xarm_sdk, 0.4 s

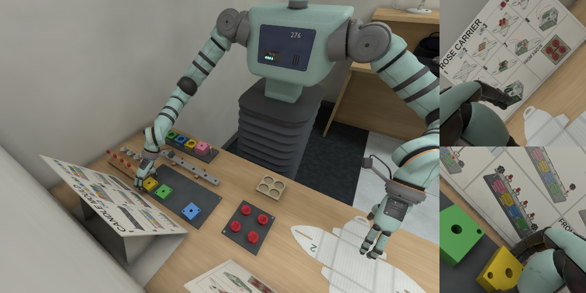R 572 -297 820, 0 0 -100, 100 -7 0, 44, tips 13 11 104, 18 68 105, 4 69 105. L 450 401 982, 0 0 -100, -100 0 0, 81, tips 13 10 103, 18 -89 104, 3 -89 105. Base. Camera 813 236 1467, -60 -43 -67, -56 83 -3
right.set_servo_cartesian([572.4, -296.6, 820.3, -179.9, 0.3, 86.0])
right.set_gripper_position(469)
right.move_thumb(12.9, 11.4, 104.3)
right.move_index(18.0, 68.1, 105.1)
right.move_middle(3.8, 68.8, 105.1)
left.set_servo_cartesian([449.8, 400.5, 981.7, 179.9, 0.0, -90.0])
left.set_gripper_position(850)
left.move_thumb(12.7, 10.3, 103.3)
left.move_index(17.8, -89.0, 104.3)
left.move_middle(3.4, -89.5, 105.3)
base.move(0.0, 0.0, 0.0)

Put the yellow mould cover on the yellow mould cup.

right.set_servo_cartesian([569.8, -296.8, 838.7, -179.9, 0.3, 86.0])
right.set_gripper_position(311)
right.move_thumb(13.9, 30.9, 101.0)
right.move_index(17.4, 53.8, 103.4)
right.move_middle(3.6, 61.4, 104.1)
left.set_servo_cartesian([449.8, 400.4, 981.7, 179.9, -0.1, -90.0])
